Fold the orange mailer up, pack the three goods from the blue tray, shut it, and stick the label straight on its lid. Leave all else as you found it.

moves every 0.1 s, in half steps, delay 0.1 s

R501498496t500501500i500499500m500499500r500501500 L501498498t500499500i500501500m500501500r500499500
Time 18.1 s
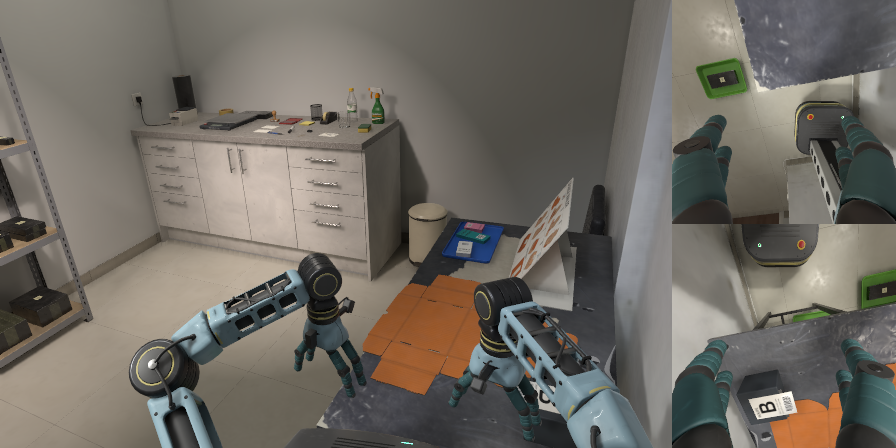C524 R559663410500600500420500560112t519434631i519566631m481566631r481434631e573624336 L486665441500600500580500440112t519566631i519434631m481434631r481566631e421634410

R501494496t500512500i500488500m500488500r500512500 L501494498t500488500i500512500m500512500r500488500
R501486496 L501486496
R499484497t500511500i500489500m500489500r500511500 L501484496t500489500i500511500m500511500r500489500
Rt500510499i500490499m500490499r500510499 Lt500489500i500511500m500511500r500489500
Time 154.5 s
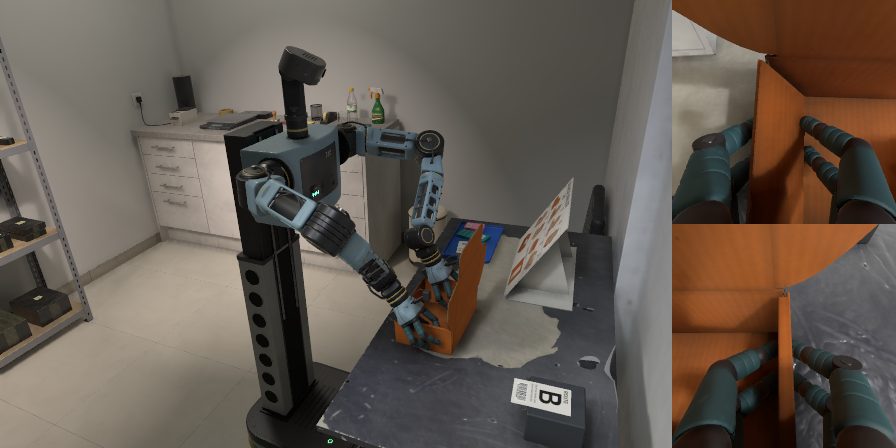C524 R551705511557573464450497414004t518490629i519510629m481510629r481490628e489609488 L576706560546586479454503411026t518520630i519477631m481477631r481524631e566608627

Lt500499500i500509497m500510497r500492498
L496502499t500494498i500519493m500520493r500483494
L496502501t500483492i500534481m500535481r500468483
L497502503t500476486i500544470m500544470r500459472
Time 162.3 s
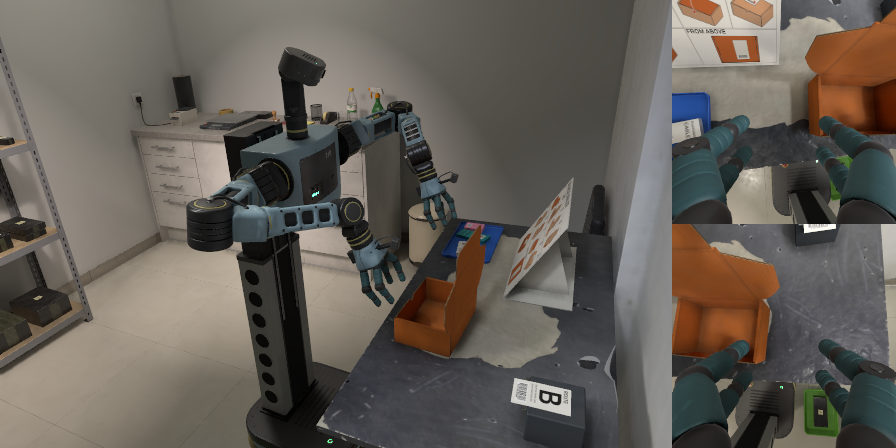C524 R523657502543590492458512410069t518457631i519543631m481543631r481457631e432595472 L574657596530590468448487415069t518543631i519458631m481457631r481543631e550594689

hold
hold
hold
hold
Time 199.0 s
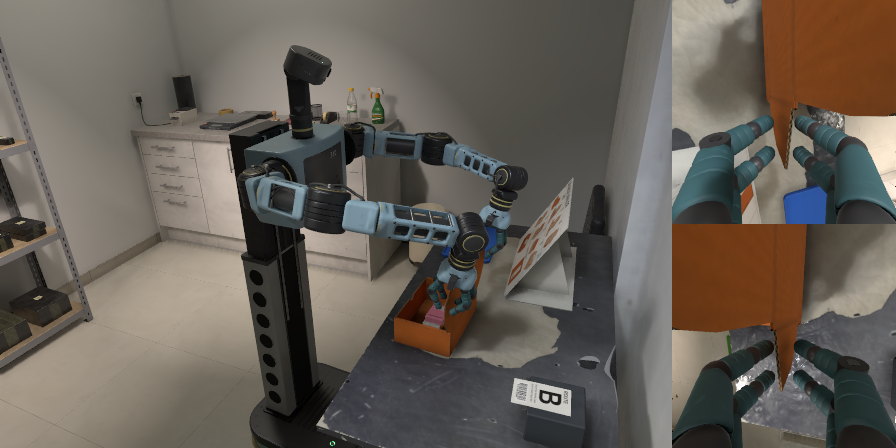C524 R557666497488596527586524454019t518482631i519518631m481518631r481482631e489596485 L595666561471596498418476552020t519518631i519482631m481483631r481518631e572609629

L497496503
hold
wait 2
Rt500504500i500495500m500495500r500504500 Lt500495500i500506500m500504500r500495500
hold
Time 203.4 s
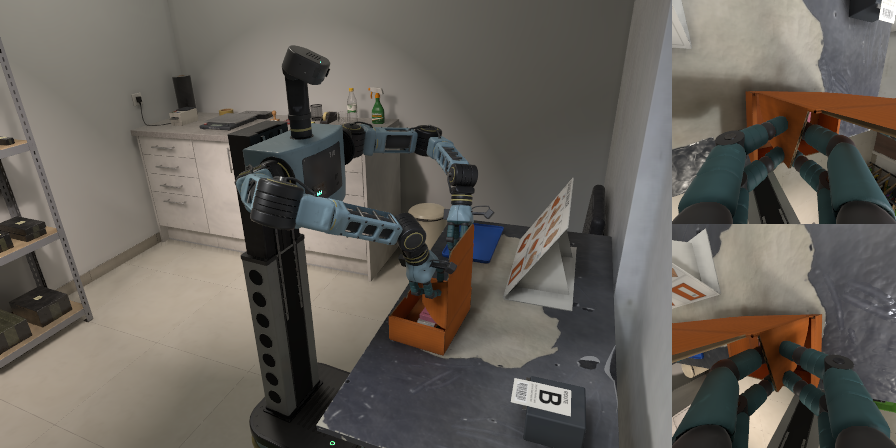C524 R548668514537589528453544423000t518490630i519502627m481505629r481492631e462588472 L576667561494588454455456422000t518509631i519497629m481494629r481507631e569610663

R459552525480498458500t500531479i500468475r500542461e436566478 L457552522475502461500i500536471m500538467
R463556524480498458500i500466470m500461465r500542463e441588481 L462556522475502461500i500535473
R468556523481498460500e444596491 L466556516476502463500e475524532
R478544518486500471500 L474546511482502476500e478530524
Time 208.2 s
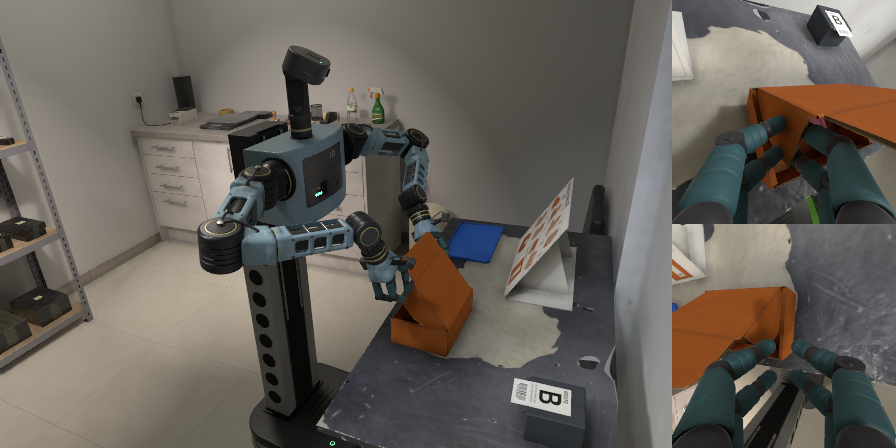C524 R528663507536591523459537416015t519484631i519515631m481515631r481484631e436606470 L565679567526570433432464436000t518510632i519495630m481492630r481508631e560618676

R534470506500550515500t500483500i500518500m500518500r500483500
R548456509500572521500t500472500i500529500m500529500r500472500
R551454510499578523500t500467500i500534500m500534500r500466500
R554452509499580523500t500476499e603480507
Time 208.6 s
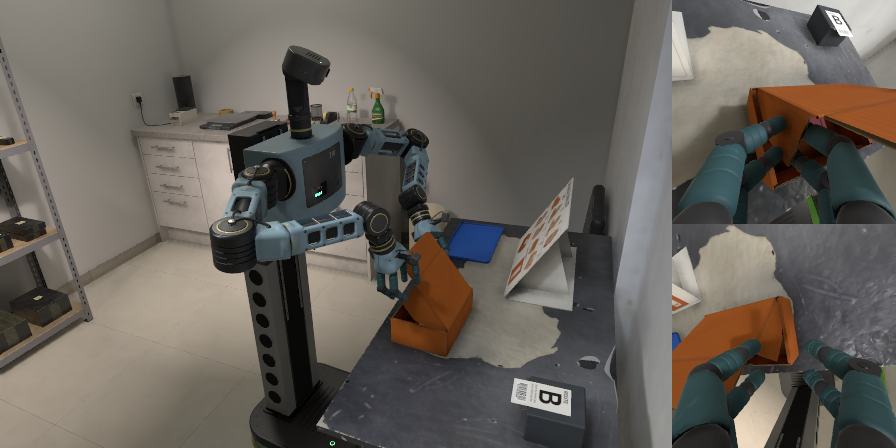C524 R535657507531594510427531438075t519453632i519545632m481545632r481456632e447605469 L565679567526570433432464436000t518510632i519495630m481492630r481508631e560618676

R553452510500580521500e603472511
R553454512500580521500m500506499
R552458516502580521500
R556462528504580522500
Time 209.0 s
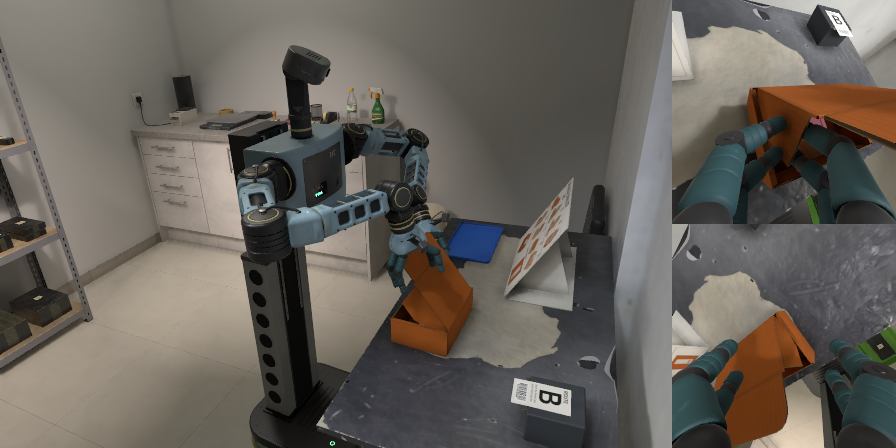C524 R544650509521598499405520477093t519445631i519554631m481554631r481446631e464601472 L565679567526570433432464436000t518510632i519495630m481492630r481508631e560618676

R562468543504580522500
R572480571506580521500
R580490598509578519500
R586500619511578518500
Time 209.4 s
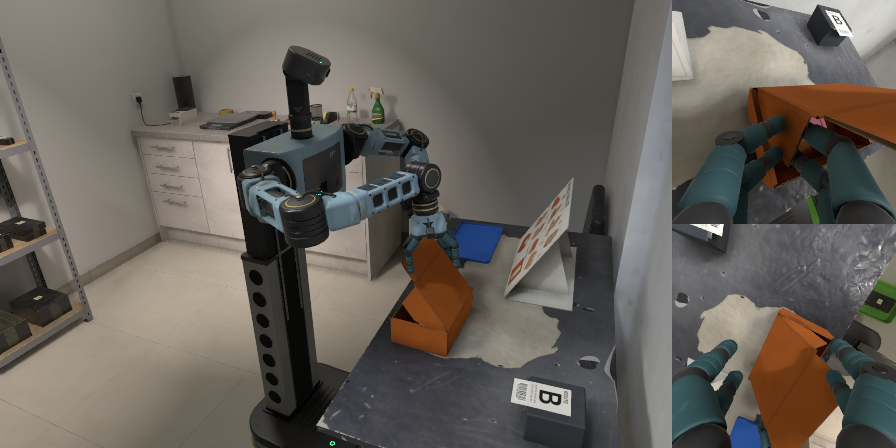C524 R554647518508600496402509517093t519445631i519554631m481554631r481446631e484598481 L565679567526570433432464436000t518510632i519495630m481492630r481508631e560618676

R583506622512574516500
R559506592507554511500
hold
hold
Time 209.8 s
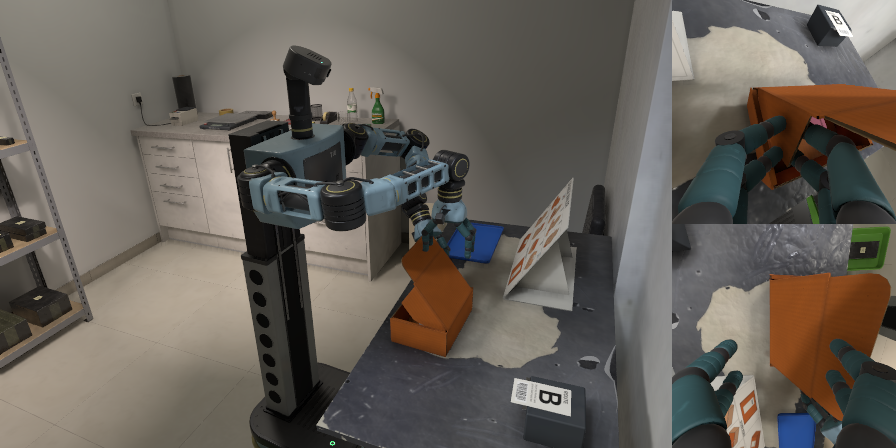C524 R565647534499600499413500549093t519445631i519554631m481554631r481446631e499598496 L565679567526570433432464436000t518510632i519495630m481492630r481508631e560618676

hold
hold
hold
hold
hold
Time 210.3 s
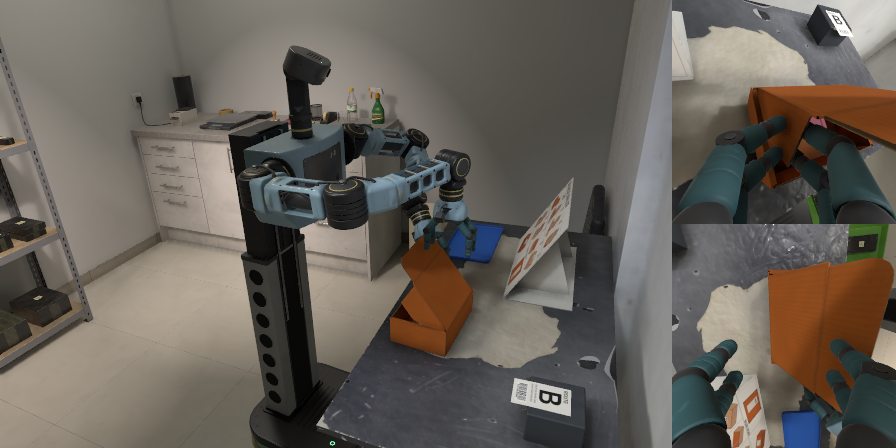C524 R565647535500600499413500549093t519445631i519554631m481554631r481446631e499598496 L565679567526570433432464436000t518510632i519495630m481492630r481508631e560618676

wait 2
R484510505 Lt500495499i500502500m500504499r500495498
R469520513502502501500 Lt500501500i500501500m500501500r500501500
R458528520502504501500 Lt500502500i500498500m500498500r500502500
R456528520 Lt500504499i500495500m500495500r500504499
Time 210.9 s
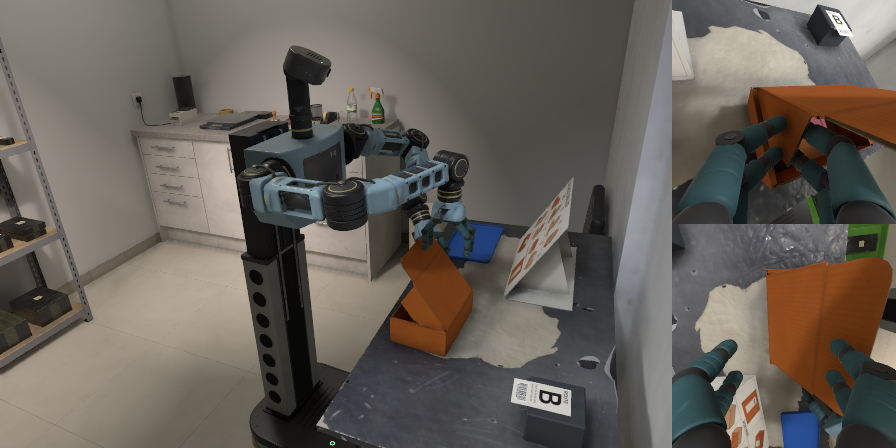C524 R562650536500600500414500550093t519445631i519554631m481554631r481446631e498599494 L565679567526570433432464436001t518512632i519495630m481491631r481510632e560618676

R468520515500502500500 Lt500505499i500490500m500492500r500507499
L496498499502500501500i500489500m500492500
L485484508507502511500t500502500i500493501m500497501r500504500
L472468514512506523500m500499500r500501500
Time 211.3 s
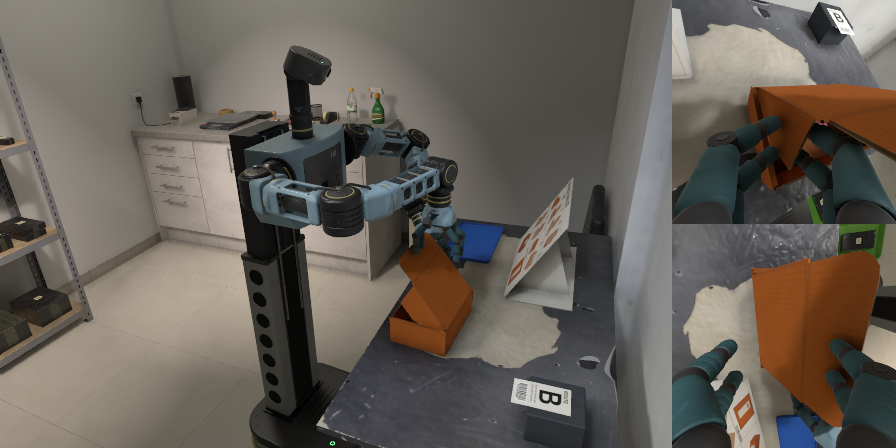C524 R558653538500600500414500551093t519445631i519554631m481554631r481446631e497601493 L565679567525571434432464436015t518517631i519486631m481484631r481515631e560618676

R496500501 L464456522513508531500t500499500
Ri500501499 L463452526514508536500
L485448535520504536500
R494502500 L516446543525500533500
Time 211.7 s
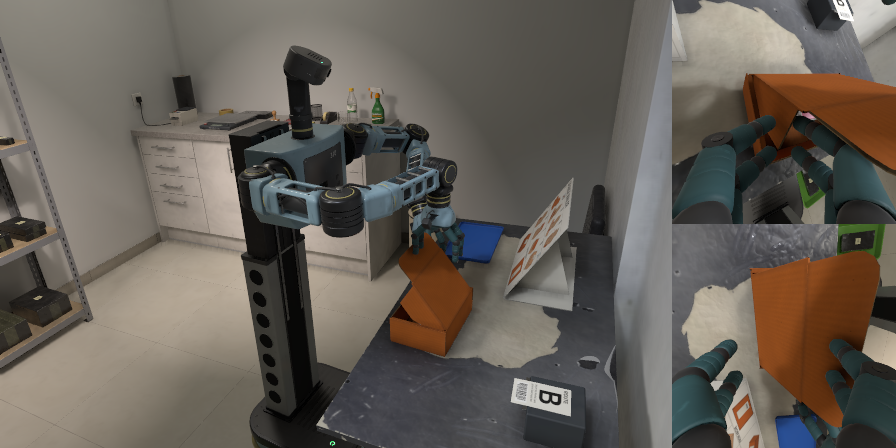C524 R558653538500600500414500551092t519445631i519554631m481554631r481446631e497601493 L560673571511578439437458435016t518516631i519484631m481484631r481516631e560611679

R481516509 L555444551533496527500
R467534517m500502500 L578446552536494524500
R457550524 L565460539529496515500
R453556523i500500501m500503500
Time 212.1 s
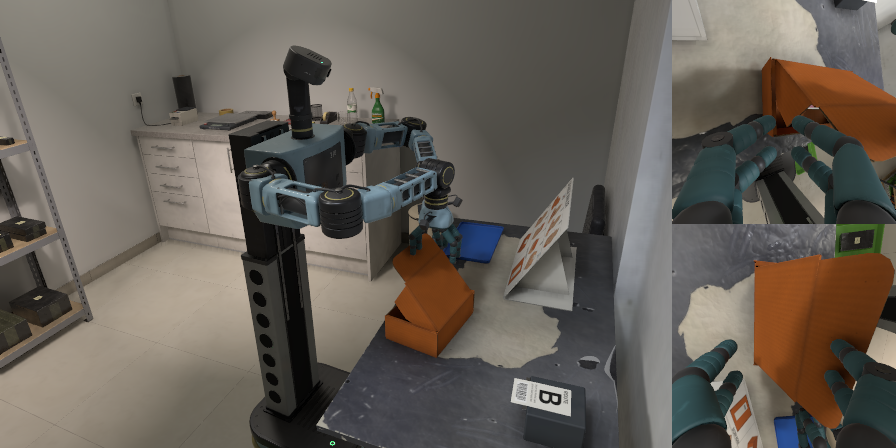C524 R555656540500600500414500551093t519445631i519555631m481553631r481446631e495603491 L568665579499589454445461426015t518516631i519484631m481484631r481516631e560606680

R453560523 L510490507508500502500
R457558522m500502499
R470544516
hold
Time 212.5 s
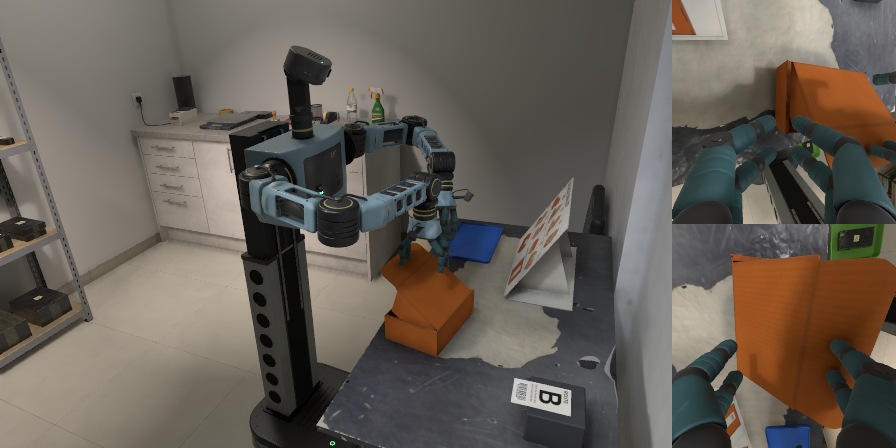C524 R548665544500600500414500551094t519445631i519555631m481555631r481446631e494607490 L571663581497591458446463424015t518516631i519484631m481484631r481516631e561605679

L500500500
Rm500501500
R496500499
hold
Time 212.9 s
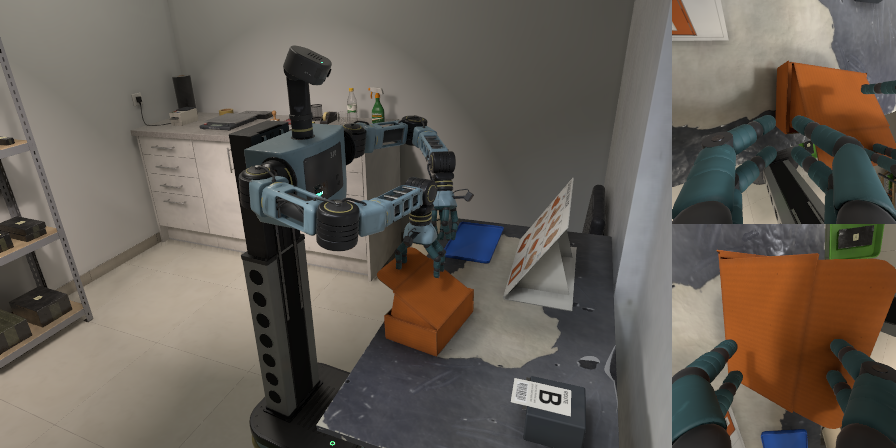C524 R547667545500600500414500551093t519445631i519555631m481555631r481446631e494607490 L572663581497591458446464424015t518516631i519484631m481484631r481516631e561605679

R491510501500502500500 L514506481501502504500
R485530508500504500500 L545520451505506510500e541508431
R478548510500506500500 L575534421507510517500e559512391
R477560512501508498500m500500501e497522501 L594542402510512520500e562518362
R477564512500510500500 L590546392510512522500
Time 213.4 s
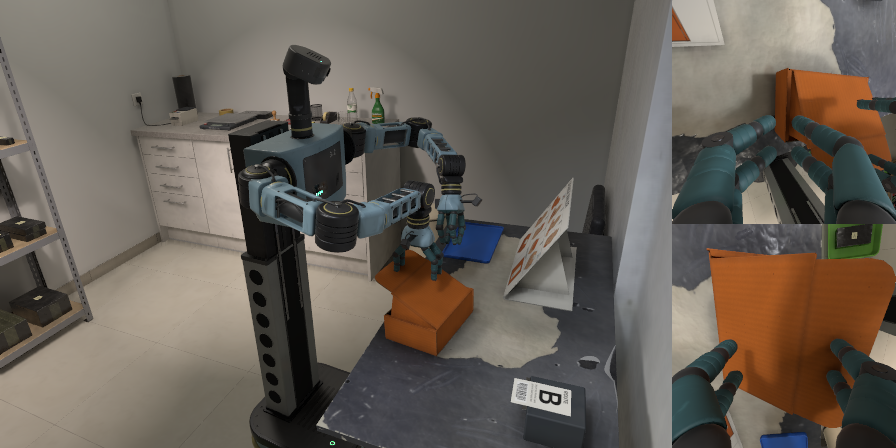C524 R545672546499600500415499553093t519445631i519555631m481555631r481446631e493610490 L579667574490592461445462425015t518516631i519484631m481484631r481516631e568607665

R477562512500510500500 L578546384510512522500
R478564510500508500500 L545548378507510517500
R481564507499508497500 L507548372
R486554504499508497500 L470548369
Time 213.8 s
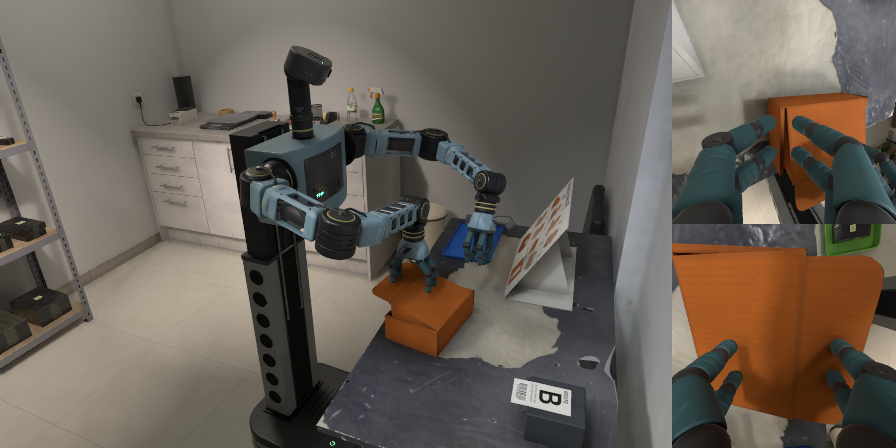C524 R542684548499600500419499558093t519445631i519555631m481554632r481446631e493615491 L591676552475591468445459427015t518516631i519484631m481484631r481516631e572613639

R491534503m500501499 L447546368
R495514503500502500500 L436544371499498497500
L431544373
L441536395
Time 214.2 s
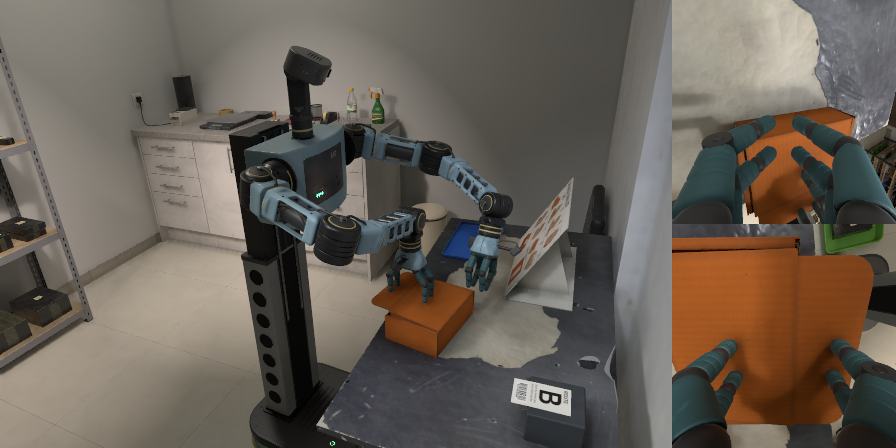C524 R541688548500600500420500560093t519445631i519555632m481554631r481446631e493617491 L584682534475591468445460427015t518516631i519484631m481484631r481516631e568617618

R498500499i500500499 L460522433
hold
Rm500499500
hold
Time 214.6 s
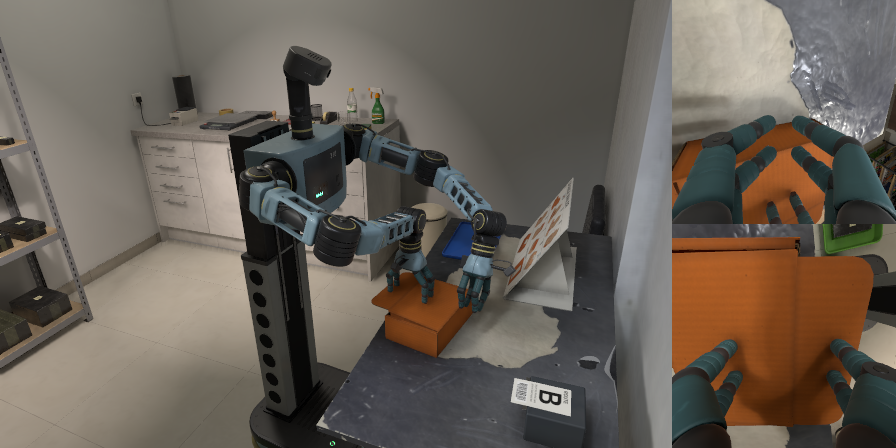C524 R541688548499600500420500560093t519445631i519555631m481555631r481446631e493617491 L578686522476592468445460427015t518516631i519484631m481484631r481516631e564619610

hold
hold
hold
L494534505t500510500i500491500m500490501r500510500
R497500503499500497500 L491566510
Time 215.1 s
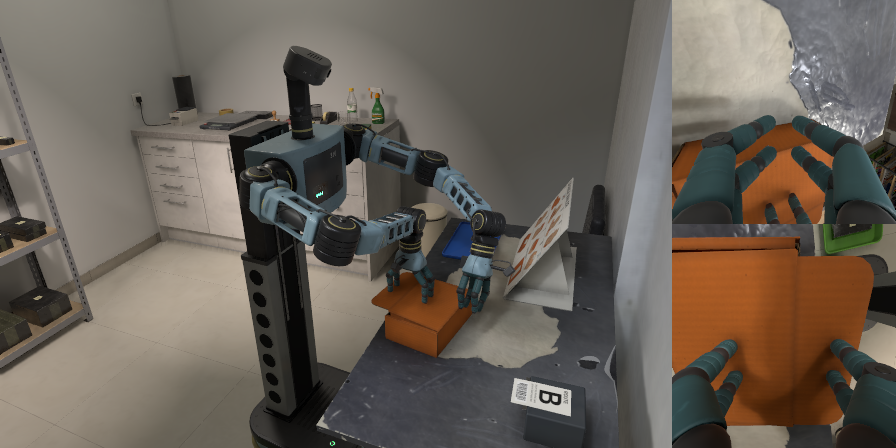C524 R541688548499600500420500560093t519445631i519555631m481555631r481446631e493617491 L578686522476591468445460427016t518516631i519484631m481484631r481516631e564619611

R496508507491500489500m500500501 L483578515m500492500r500508500
R492516512484500478500 L480562517500500500500
R492522512477500468500 L483536514
R495522509473500464500 Lm500499500
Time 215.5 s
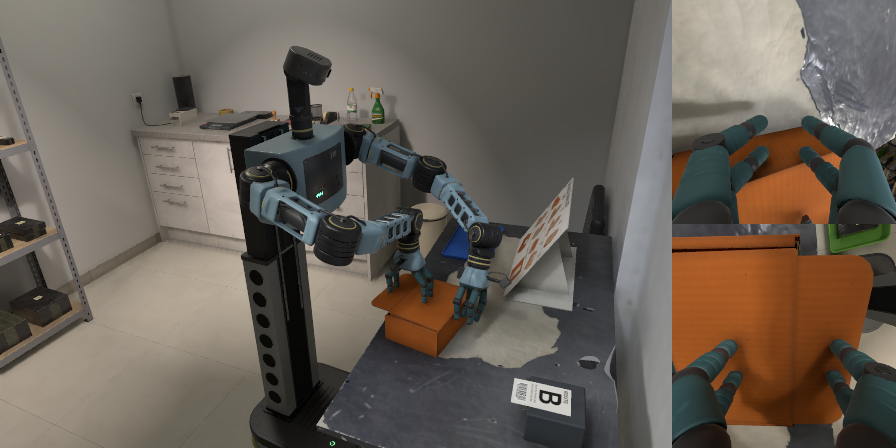C524 R541690549506600495420508559093t519445631i519555631m481555631r481446631e494617492 L575697524476591468445460427034t518525631i519475631m481475631r481525631e563624611

R499520504472500462500m500499500
R499520502475500465500i500499501
R486514512488500484500m500497500
R464506527502500501500
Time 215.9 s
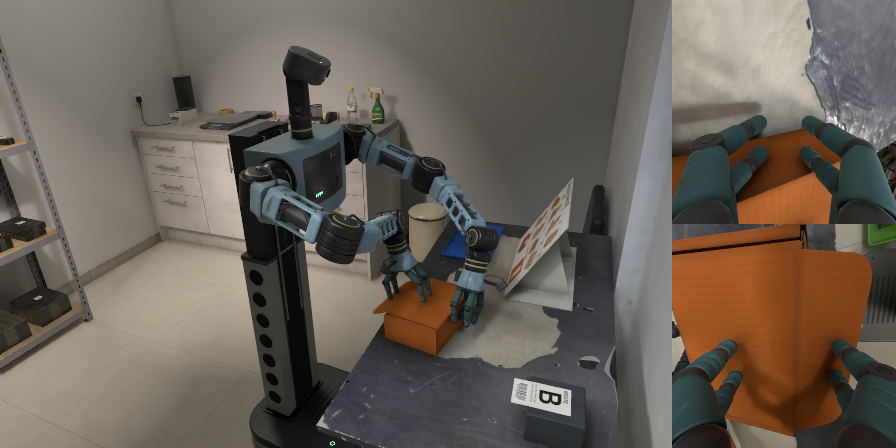C524 R540693550526595481424532556093t519445631i519554631m481555631r481446631e495618494 L575699525476592468445460427034t518525631i519475631m481475631r481525631e563625611

R446504540503500505500m500498501
R440504544495500494500 Lm500498501
R454508534486500483500e520512531
R473512521482500476500e521510534 Lm500499500
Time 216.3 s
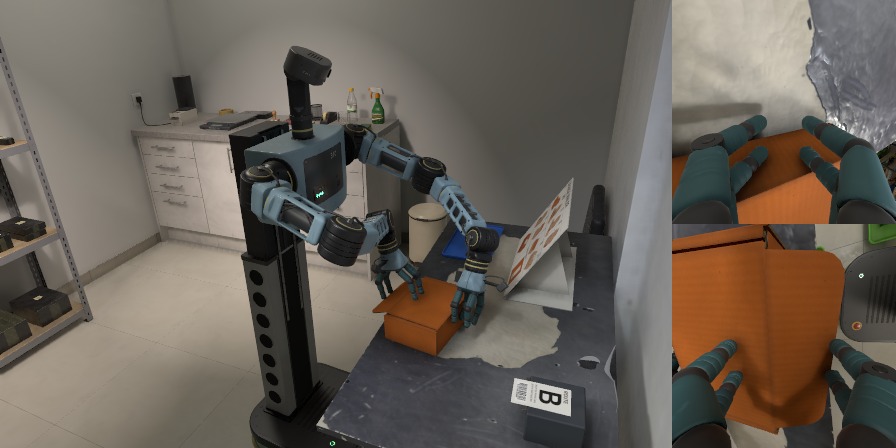C524 R533693555526595481424532556092t519445631i519554631m481553632r481446631e497620497 L575699525476591468445460427034t518525631i519475631m481474631r481525631e563625611

R489510509485500481500m500501500
Rm500501499 L497498501
Lm500501500
R498500499
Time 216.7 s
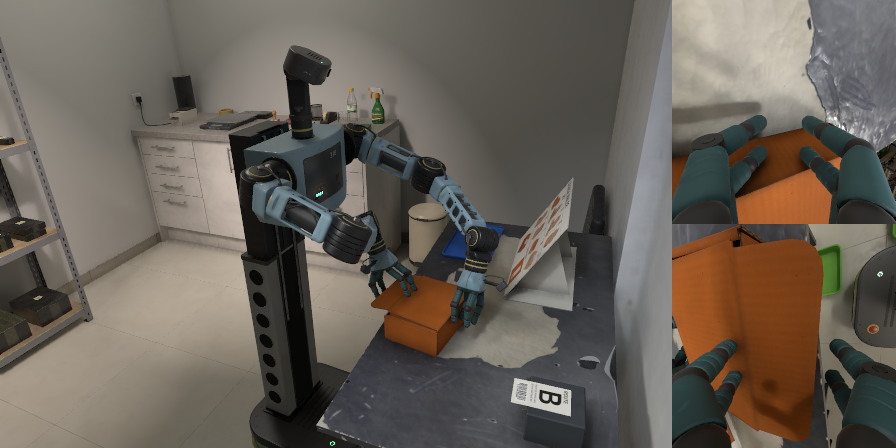C524 R531695557535590474428544553093t519445631i519554631m481554631r481445631e499621500 L575699525476591468445459427034t518525631i519475631m481474631r481525631e563625611

hold
hold
R511494491506500508500
R522490482510498514500
R527488479
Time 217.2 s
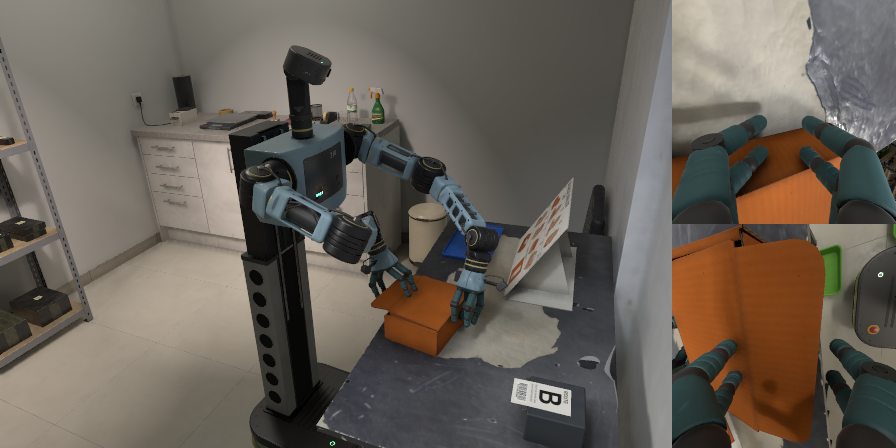C524 R533694555532592476426540554093t519445631i519554631m481554631r481445631e498620499 L575699525476591468445459427034t518525631i519475631m481475631r481525631e563625611

R522492482503498503500
R516494490495500490500
R511496491487500481500
R516490490482500476500i500499500
